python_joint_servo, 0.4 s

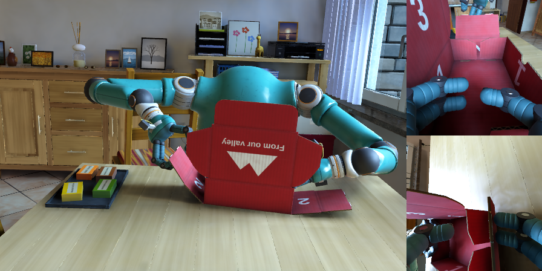R joints 90 86 -52 118 -91 34 -19, 588 -137 114, 52 65 -56, 1 -65 -76, 44, tips 0 -31 129, 12 29 130, -12 31 131. L joints 66 59 -21 91 -52 65 -162, 556 112 71, 1 -96 -28, -100 1 -8, 13, tips 0 15 129, 12 -14 131, -12 -16 131. Torso joints 314. Base. Camera 1553 61 422, -96 -14 -24, -15 99 3
right.servo_j([1.568, 1.509, -0.912, 2.051, -1.588, 0.599, -0.340])
right.gripper.move(0.044)
right.move_thumb(0.000, -0.031, 0.129)
right.move_index(0.012, 0.029, 0.130)
right.move_middle(-0.012, 0.031, 0.131)
left.servo_j([1.145, 1.031, -0.375, 1.580, -0.900, 1.140, -2.832])
left.gripper.move(0.013)
left.move_thumb(0.000, 0.015, 0.129)
left.move_index(0.012, -0.014, 0.131)
left.move_middle(-0.012, -0.016, 0.131)
torso.move(0.314)
base.move(0.000, 0.000, 0.000)

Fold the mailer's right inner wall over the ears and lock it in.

right.servo_j([1.503, 1.426, -0.841, 2.122, -1.969, 0.467, 0.128])
right.gripper.move(0.043)
right.move_middle(-0.012, 0.030, 0.130)
left.servo_j([1.126, 1.010, -0.374, 1.563, -0.890, 1.145, -2.853])
left.gripper.move(0.012)
left.move_index(0.012, -0.013, 0.131)
left.move_middle(-0.012, -0.014, 0.130)
torso.move(0.313)
